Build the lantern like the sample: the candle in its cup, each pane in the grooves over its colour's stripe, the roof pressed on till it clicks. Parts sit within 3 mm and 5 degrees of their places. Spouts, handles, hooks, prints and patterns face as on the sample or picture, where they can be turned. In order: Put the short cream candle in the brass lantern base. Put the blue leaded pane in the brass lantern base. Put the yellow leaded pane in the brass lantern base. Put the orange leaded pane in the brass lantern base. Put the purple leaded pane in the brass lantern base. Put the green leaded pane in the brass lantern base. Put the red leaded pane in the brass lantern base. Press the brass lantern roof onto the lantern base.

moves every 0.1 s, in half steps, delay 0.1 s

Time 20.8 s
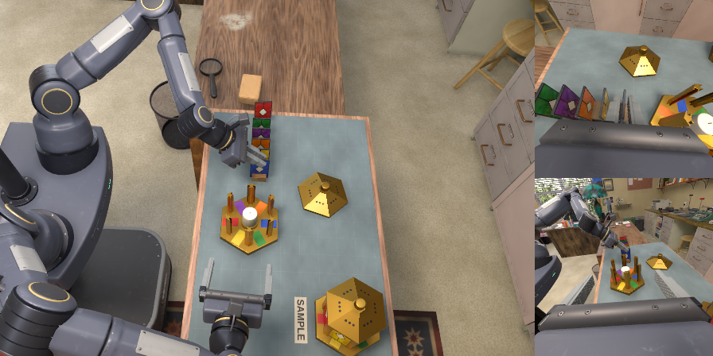C558 R499723336509527596600500490110e424673288 L512753420573568498498500400006e441685486

hold
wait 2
L497486497
L497466497500502500500e475482521
L499442496500508500500e463470526
L499426496500514500500e453460530
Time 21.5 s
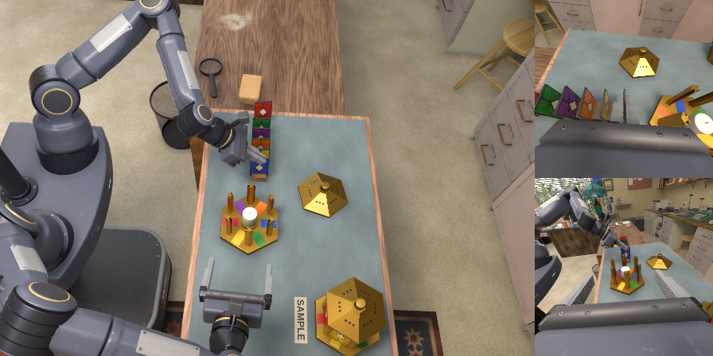C558 R499723336509527596600500490110e424673288 L511750420573568498497500400002e440684486

L498422493500524500500e443458537
L497424491500534500500e439464542
L498432487500538500500e443476541
L499438483501538498500e453490538
L501450475501540498500
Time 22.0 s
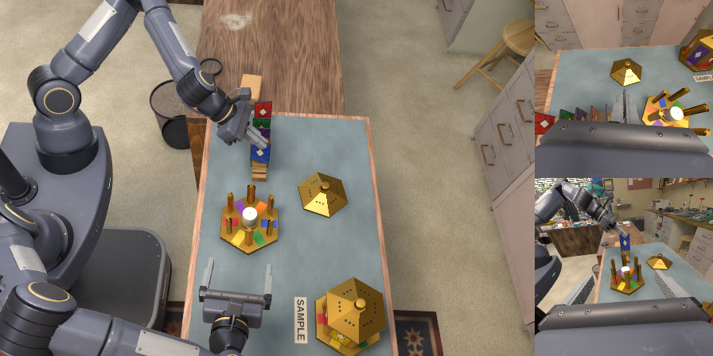C558 R498723336509527596600500490110e424673288 L511731419570568481474500403002e429674491

L503460470500540500500
L504470466500538500500
L502478459500540500500
L503486455500540500500
L504492453500540500500
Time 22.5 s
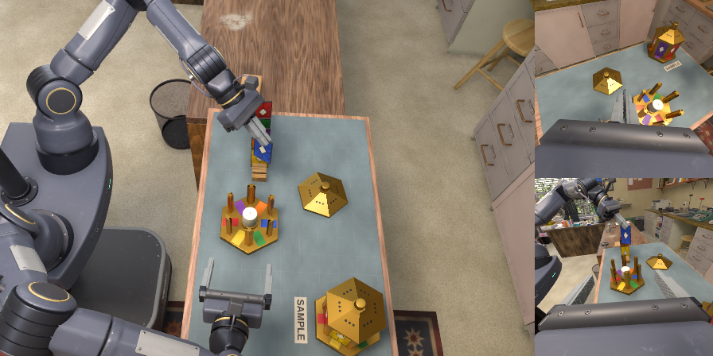C558 R499723336509527596600500490110e424673288 L512721412560568458443500418002e429678494

L505496449501540498500
L504498447501540498500
L505500449500538500500
L504500447500540500500
L503498449500540500500
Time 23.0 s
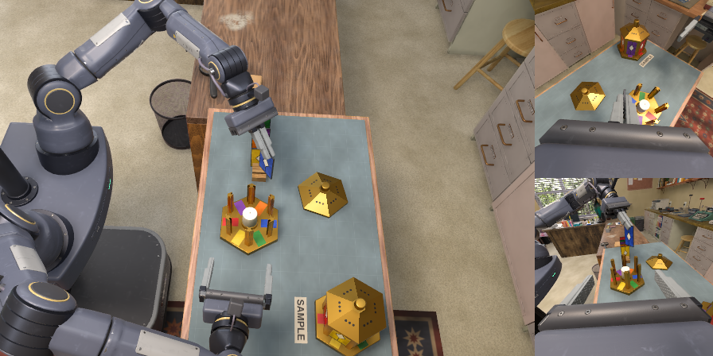C558 R499723336509527596600500490110e424673288 L514719400542568440418500443002e440691491

L503498449501538498500
L503498451501538498500
L503500451500540500500
L505500451500540500500
L504502453500538500500
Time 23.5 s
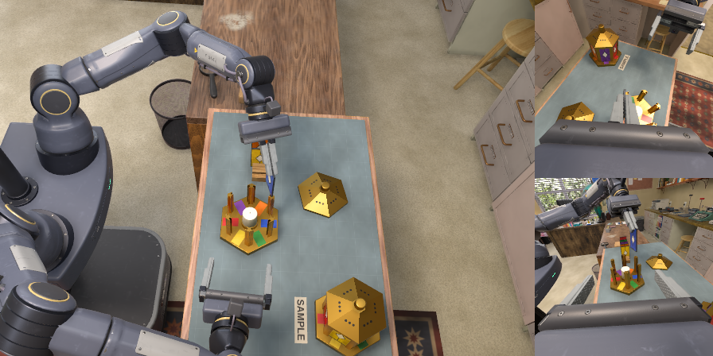C558 R499723336509527596600500490110e424673288 L515719387518568429403500475002e451700478

L502508459501532498500
L500516465501528498500
L500522479500516500500
L499520491500506500500
L498514499
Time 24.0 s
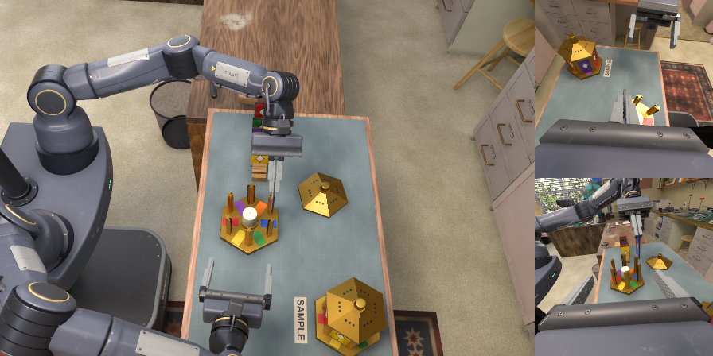C558 R499723336509527596600500490110e424673288 L516721378498568426400500502002e457705463

L499510498
hold
hold
hold
L500504500
L503508503
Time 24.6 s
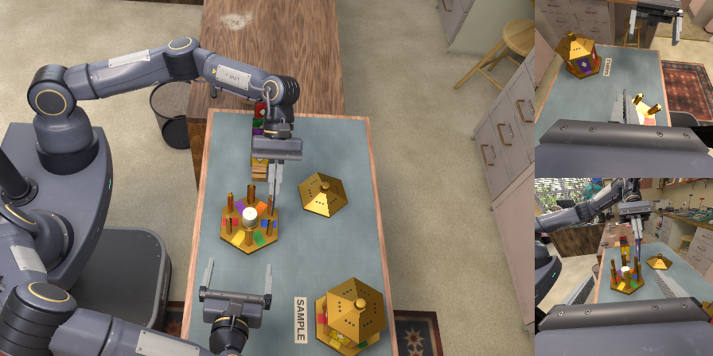C558 R499723336509527596600500490110e424673288 L516723378498568426400500502002e457706463

L503510503
L500510500
L497514497
L497520497
L499528498
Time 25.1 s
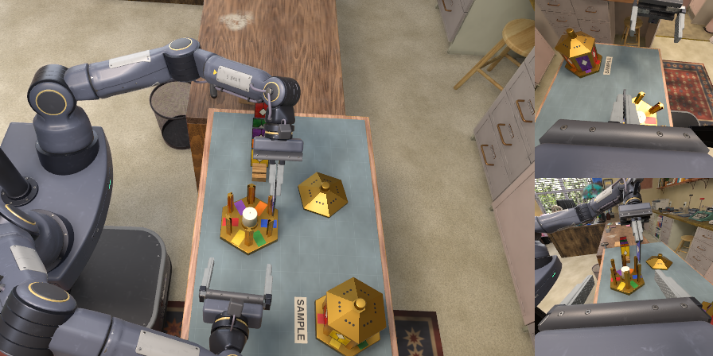C558 R499723336509527596600500490110e424673288 L517726379499568426400500502002e458707464

L499534498
L499550498
L499564498
L499570498
L499570498
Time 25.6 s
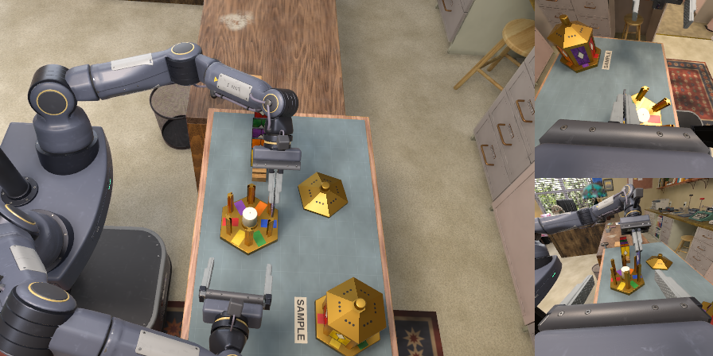C558 R499723336509527596600500490110e424673288 L517736379498568427400500502002e458713466

L499556498
L499538498502500501500
L499524498
L499514498
hold
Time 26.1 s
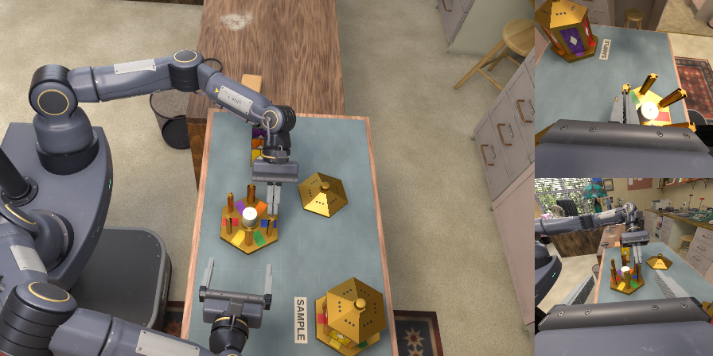C558 R499723336509527596600500490110e424673288 L517749379498568427400500502002e457720467

L499506498500500500500
hold
hold
L499506498500500500513
hold
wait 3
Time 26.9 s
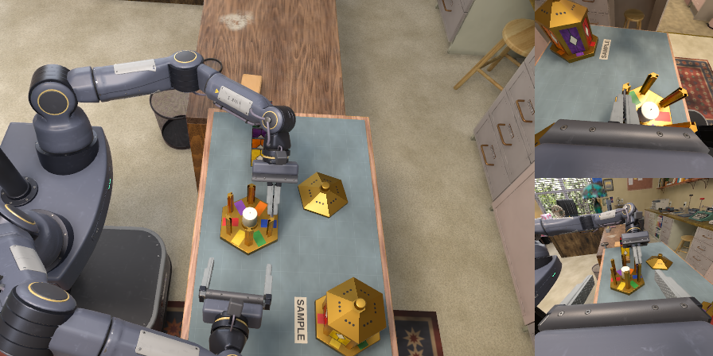C558 R499723336509527596600500490110e424673288 L517749379498568426400500502003e457720467

hold
L496490499
L496476499
L498458499502494501500
L502444501502484501500
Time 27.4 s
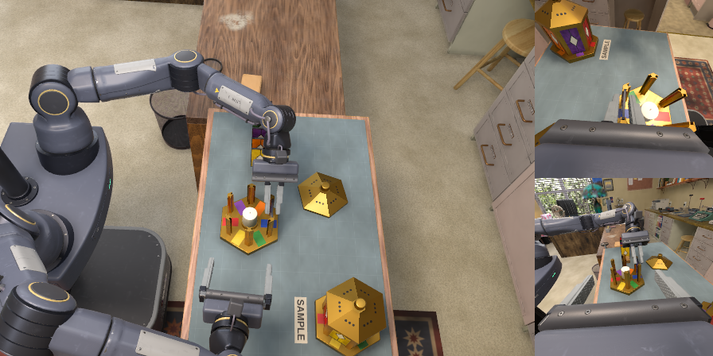C558 R499723336509527596600500490110e424673288 L517748379498568426400500502015e457719467

L501446509500474500506
L499466523500466500500
L498486535500462500500
L495498538501462498500
L494502540501462498500e461486572
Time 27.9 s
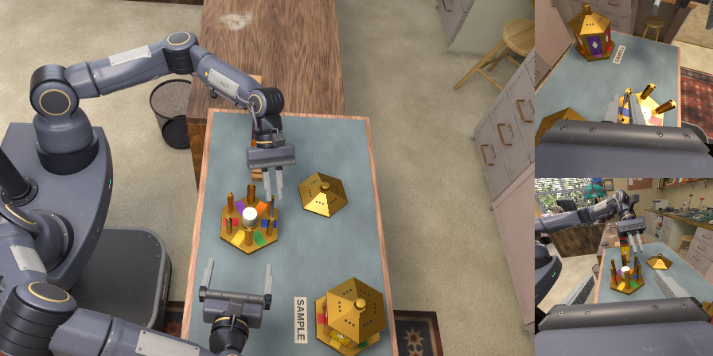C558 R499723336509527596600500490110e424673288 L517737383515568428402499478022e453711476

L493502542500462500500
L495502542500462500500
L495502542500462500500
L493502542500462500500
L493502544500462500500
